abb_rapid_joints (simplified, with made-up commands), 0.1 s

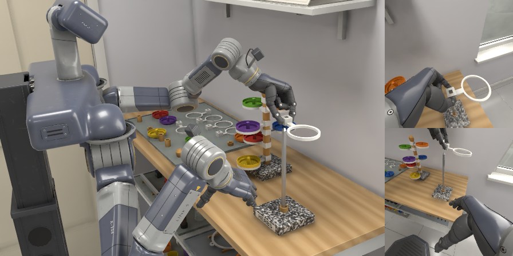R joints 94 55 -48 121 96 -104 22, 322 -292 1072, -13 48 -87, 99 12 -8, 96, tips 15 -12 123, 21 106 124, 4 106 125, -13 107 122, -28 104 102. L joints -9 89 -51 68 41 -90 79, 568 -156 1187, 6 -47 -88, -99 -13 0, 10, tips 15 -29 124, 15 -62 126, 7 -45 63, -10 -43 55, -22 -42 51. Torso joints 586. Base. Camera -9 -1158 1631, 27 89 -37, 94 -32 -7
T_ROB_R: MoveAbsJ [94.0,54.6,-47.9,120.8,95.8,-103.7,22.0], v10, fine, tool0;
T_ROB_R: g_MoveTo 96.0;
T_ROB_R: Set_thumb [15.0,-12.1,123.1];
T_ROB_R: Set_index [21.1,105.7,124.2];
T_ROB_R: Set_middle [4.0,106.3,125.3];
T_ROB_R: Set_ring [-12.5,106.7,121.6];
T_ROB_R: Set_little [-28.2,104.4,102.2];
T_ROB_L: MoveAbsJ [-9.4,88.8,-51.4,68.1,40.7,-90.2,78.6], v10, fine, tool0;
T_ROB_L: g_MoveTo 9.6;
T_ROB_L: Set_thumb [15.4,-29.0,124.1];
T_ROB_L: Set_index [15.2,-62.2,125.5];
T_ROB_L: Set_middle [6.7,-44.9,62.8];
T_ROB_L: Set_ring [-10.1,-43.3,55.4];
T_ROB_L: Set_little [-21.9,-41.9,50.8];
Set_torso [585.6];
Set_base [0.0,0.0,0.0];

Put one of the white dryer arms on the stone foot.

T_ROB_R: MoveAbsJ [93.9,54.7,-47.9,120.8,95.8,-103.7,22.1], v10, fine, tool0;
T_ROB_R: Set_thumb [14.9,-12.0,123.1];
T_ROB_L: MoveAbsJ [-7.1,86.2,-51.0,72.0,39.9,-89.0,80.0], v200, fine, tool0;
T_ROB_L: g_MoveTo 0.0;
T_ROB_L: Set_thumb [17.3,-47.5,118.2];
T_ROB_L: Set_index [18.3,-43.9,119.1];
T_ROB_L: Set_middle [6.7,-45.0,62.7];
T_ROB_L: Set_ring [-10.4,-42.8,55.6];
T_ROB_L: Set_little [-21.3,-41.2,50.9];
Set_base [0.0,0.1,0.0];
